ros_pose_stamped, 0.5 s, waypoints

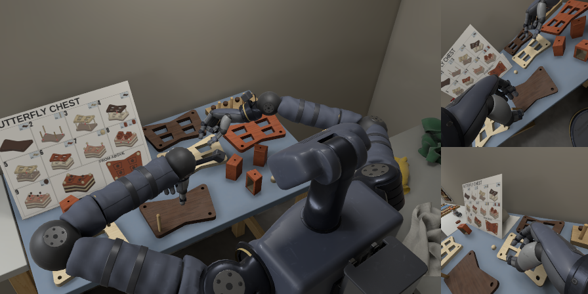R 589 -88 127, -12 78 -62, 99 16 0, 12, tips 15 28 124, 15 66 126, 7 44 74, -10 40 66, -22 39 60. L 418 116 167, -12 3 -99, -97 23 12, 31, tips 16 -24 124, 21 -70 125, 4 -70 125, -12 -71 122, -27 -72 109. Base. Camera -297 500 1147, 57 -42 -71, -58 -81 1
right_pose: {position: {x: 0.5894, y: -0.0877, z: 0.1266}, orientation: {x: -0.583, y: -0.686, z: -0.283, w: 0.332}}
right_gripper: {position: 0.0121}
right_thumb: {thumb_x: 0.0153, thumb_y: 0.0280, thumb_z: 0.1240}
right_index: {index_x: 0.0155, index_y: 0.0663, index_z: 0.1256}
right_middle: {middle_x: 0.0065, middle_y: 0.0438, middle_z: 0.0738}
right_ring: {ring_x: -0.0096, ring_y: 0.0402, ring_z: 0.0661}
right_little: {little_x: -0.0216, little_y: 0.0392, little_z: 0.0597}
left_pose: {position: {x: 0.4177, y: 0.1160, z: 0.1668}, orientation: {x: 0.618, y: -0.784, z: -0.050, w: 0.036}}
left_gripper: {position: 0.0313}
left_thumb: {thumb_x: 0.0155, thumb_y: -0.0236, thumb_z: 0.1244}
left_index: {index_x: 0.0209, index_y: -0.0698, index_z: 0.1253}
left_middle: {middle_x: 0.0041, middle_y: -0.0702, middle_z: 0.1248}
left_ring: {ring_x: -0.0124, ring_y: -0.0709, ring_z: 0.1217}
left_little: {little_x: -0.0273, little_y: -0.0724, little_z: 0.1093}
base: {forward: 0.0000, left: 0.0000, turn_left: 0.000}

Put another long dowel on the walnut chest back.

right_pose: {position: {x: 0.6504, y: -0.2009, z: 0.1258}, orientation: {x: -0.641, y: -0.631, z: -0.312, w: 0.306}}
right_gripper: {position: 0.0123}
right_thumb: {thumb_x: 0.0153, thumb_y: 0.0277, thumb_z: 0.1240}
right_index: {index_x: 0.0154, index_y: 0.0661, index_z: 0.1256}
right_middle: {middle_x: 0.0065, middle_y: 0.0439, middle_z: 0.0730}
right_ring: {ring_x: -0.0096, ring_y: 0.0403, ring_z: 0.0661}
right_little: {little_x: -0.0207, little_y: 0.0387, little_z: 0.0599}
left_pose: {position: {x: 0.4046, y: 0.0664, z: 0.1665}, orientation: {x: 0.376, y: -0.925, z: -0.055, w: 0.022}}
left_thumb: {thumb_x: 0.0153, thumb_y: -0.0236, thumb_z: 0.1237}
left_index: {index_x: 0.0209, index_y: -0.0698, index_z: 0.1252}
left_middle: {middle_x: 0.0041, middle_y: -0.0704, middle_z: 0.1249}
left_ring: {ring_x: -0.0125, ring_y: -0.0712, ring_z: 0.1217}
left_little: {little_x: -0.0273, little_y: -0.0723, little_z: 0.1092}
base: {forward: 0.0000, left: 0.0000, turn_left: -0.001}
